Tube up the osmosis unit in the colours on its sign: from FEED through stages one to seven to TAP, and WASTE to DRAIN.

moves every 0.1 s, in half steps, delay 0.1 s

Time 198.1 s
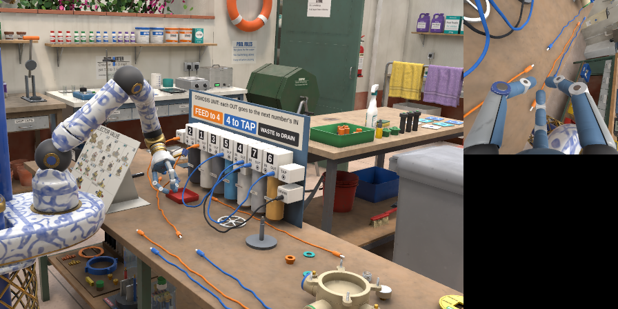C515 R452651673534565432438462432018t500483646i514509647m485508646e422553658

R521592482
R515572485500500500500
R511552487
R507530492
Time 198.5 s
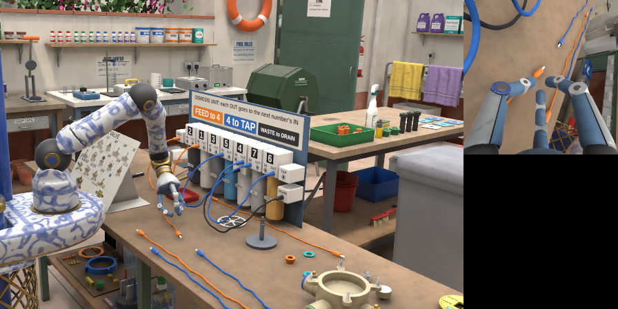C515 R455667669533564431436461433018t500483646i514509647m485508646e429564661

hold
R500500500
R500500500
hold
R500508494500502500500
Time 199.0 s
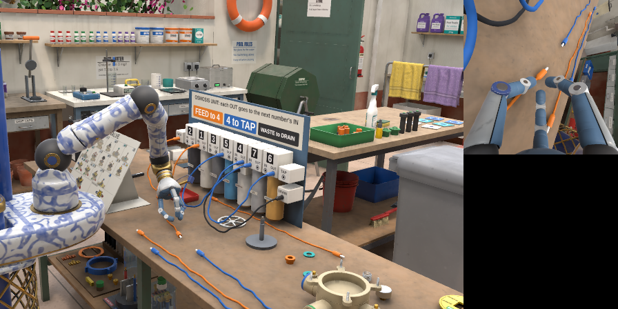C515 R456668669534564431436462433018t500483646i514509647m485508646e430564661

R503518484
R506526476498504500500
R504532472498506500500
R504530476500506498500
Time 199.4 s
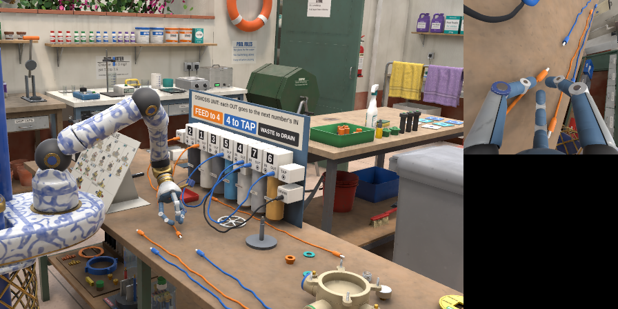C515 R456673665532564430435461435018t500483646i514509647m485508646e432568661

R503524484
R503520492
R502518494t500501500i499499500m501500500
R500514496t500504500i496497500m504498500
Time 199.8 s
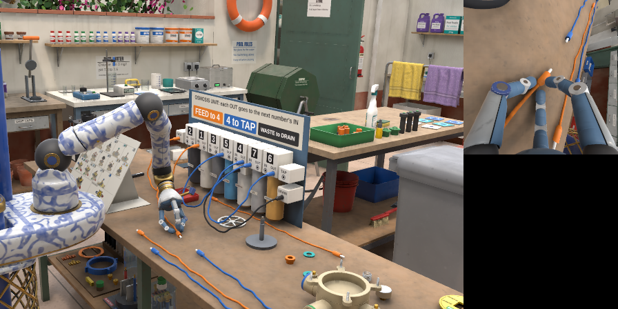C515 R457678663531564429433462436017t500484646i514509647m486509646e434571661

R498514496e508514497
R498512498500500502500t500501502i495497500m502497501
Rt500500503i499499500m501496501
R498510496t500501502m502495500
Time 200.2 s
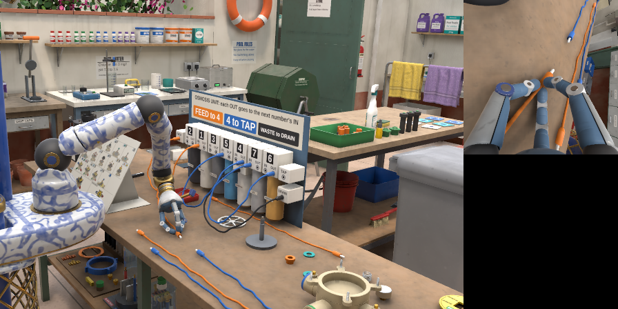C515 R457678663531563429433462436008t500491645i512507648m491509646e434572660

Rt500502502m503495500
Rt500498501i497499498m500496499
Rt500501499i492496496m504493497
R501498490t500503498i489494495m507491495
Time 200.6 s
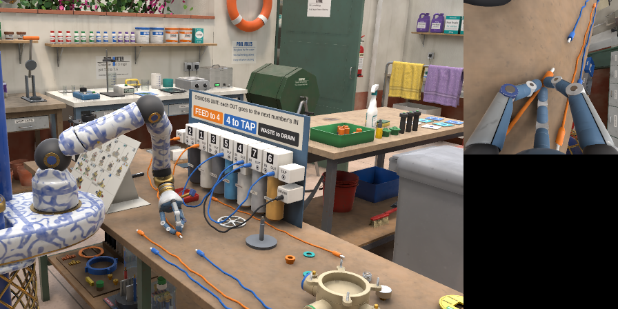C515 R457679663532563429433462436006t500493646i512507647m492509647e434572661

R503480484
R508454479
R510434475t500505498
R512428473t500504498i496498498m506494496
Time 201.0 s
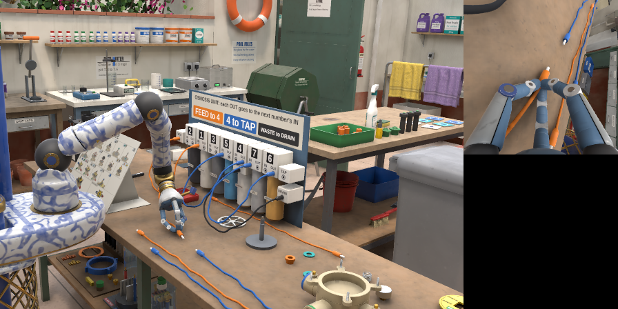C515 R458672659531564430433462436002t500491646i506503645m492507647e431564656

R512432471t500503499i498499499m505494497
R510442475e476460468
R507456480
R505474488
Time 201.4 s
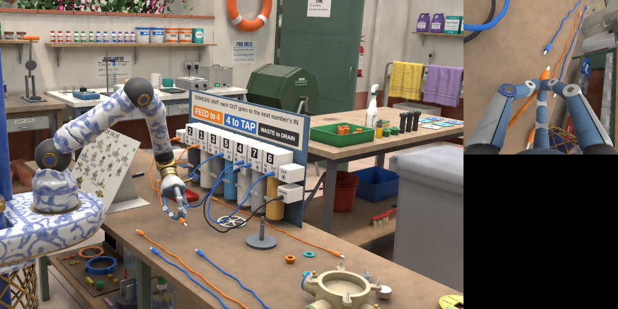C515 R460659654531564430433462436002t500491646i506503645m492507648e426554649

hold
Rt500504498
hold
hold
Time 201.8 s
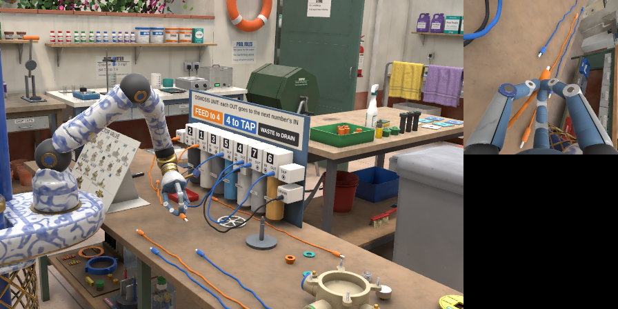C515 R461657653531564429433462436002t500491646i506503645m492507648e425553649

hold
R507492484498498500500
R512484467498496500500
R518476449498494498500
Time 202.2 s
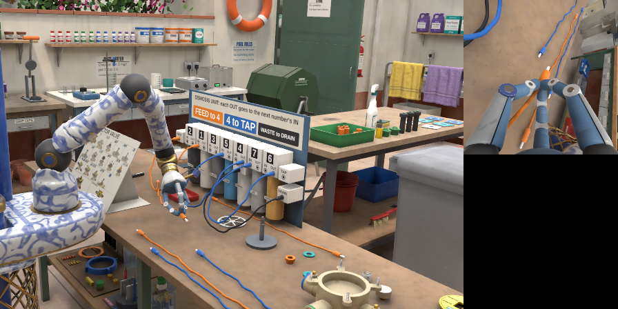C515 R462656651532563429434461436002t500491646i506503645m492507648e424552647

R523472439496492498500
R527468430496490498500
R532466426496488498500
R532464422496486498500e465468455
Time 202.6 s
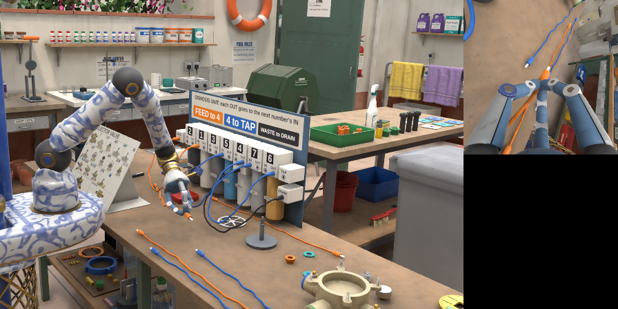C515 R467650638537561430438461433002t500491646i506503645m492507648e418545639

R532464424496486500500e463472455
R532464424496488498500
R533466428496488498500
R533464428496486498500
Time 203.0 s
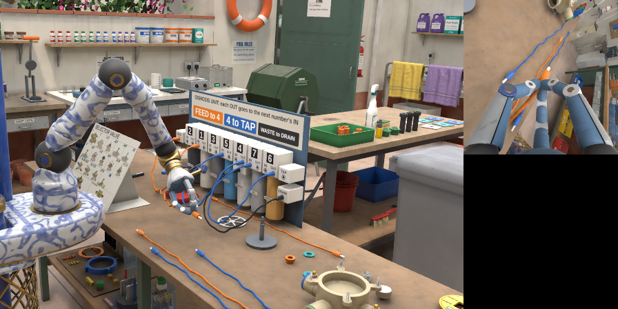C515 R475642621544559432443460428002t500491646i506503645m492507648e410539631

R533464428498486498500
R535464428498486498500t500505498i496498498m507494495
R537464431496484498500m508493495
R539464431496484496500t500506497i495497497m508493494
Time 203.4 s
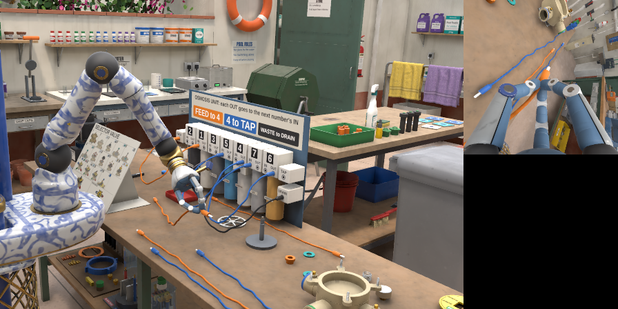C515 R482635607551557436451459423002t500491646i506503645m492507648e403535626

R539462429498482496500m507493495e472490472
R544460425498480498500t500505498e474492468
R550458425498478498500i496497498
R555456428498474496500
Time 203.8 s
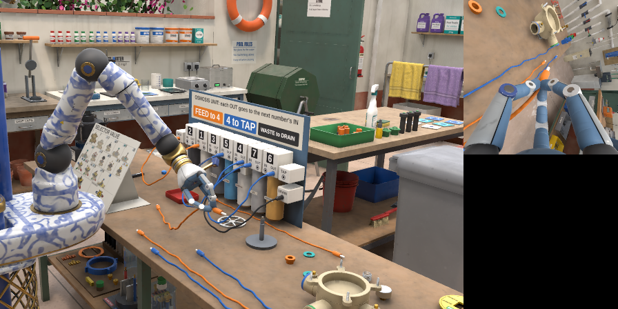C515 R492627591560555442460458418002t500492646i506503645m492508647e397533620

R559454428498470496500
R563454436498468498500
R564454449498466498500
R563458467498464498500
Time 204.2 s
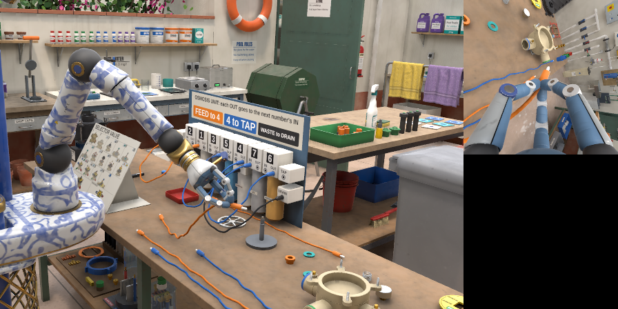C515 R505617578572554456478457412002t500492646i506503645m492508647e396534614

R557462482500466498500
R546468499500470498500
R533476508500476498500
R520486507
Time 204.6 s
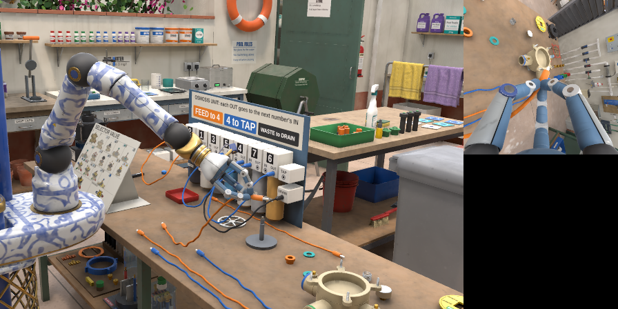C515 R516610575581553473498457410002t500492646i506503645m492508647e396537608

hold
Ri496498498
Rt500504498i497498498m506494496
hold
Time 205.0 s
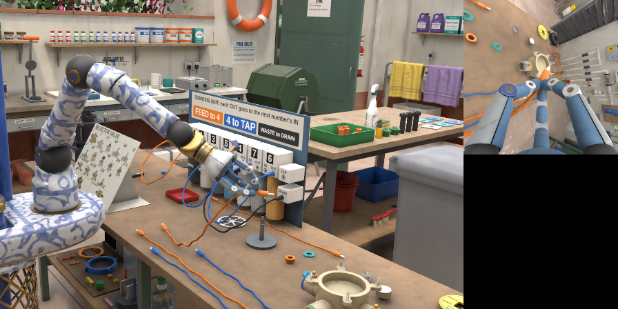C515 R518609576582552476501457410002t500492646i506503645m492508647e396537607

R500500500500498500500
hold
Ri497498499
hold
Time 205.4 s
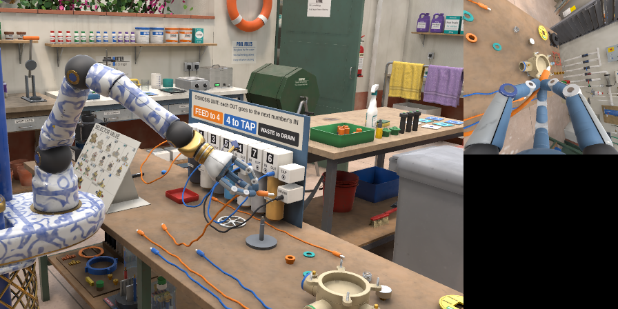C515 R518609576582552477502457410002t500491646i506503645m492508647e396537606

R506494504
R513484509502496502500
R525472518502492504500
R534460527502488504500
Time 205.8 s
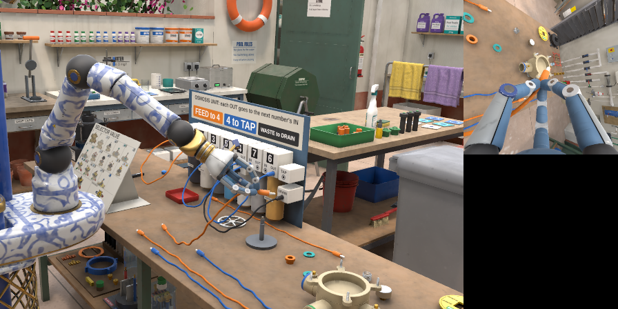C515 R520607577582553479504458409002t500491646i506503645m492508647e399537611

R543450541500484504500
R546444558500480504500
R545446573500478504500
R534456587500480504500
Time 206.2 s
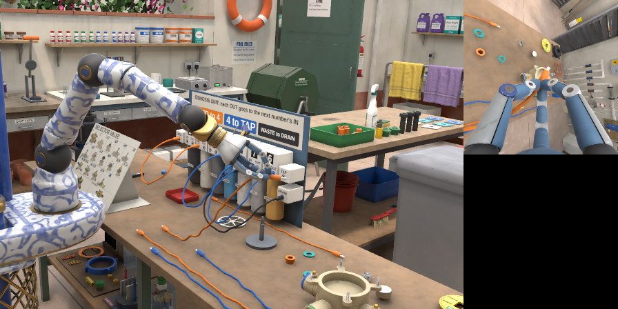C515 R529597587582556489517458411002t500491646i506503645m492508647e404537620

R517472598500482502500
R498488610500482498500
R481504619500484496500
R467514622500488496500
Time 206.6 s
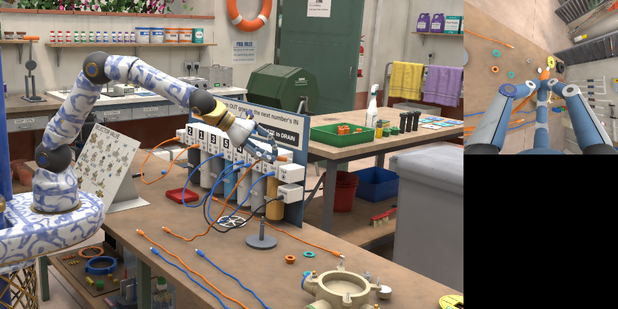C515 R531592609583556500529458414002t500491646i506503645m492508647e401534626

R457522621502492496500
R449526619500494494500
R443528616500494494500
R439528614500494496500
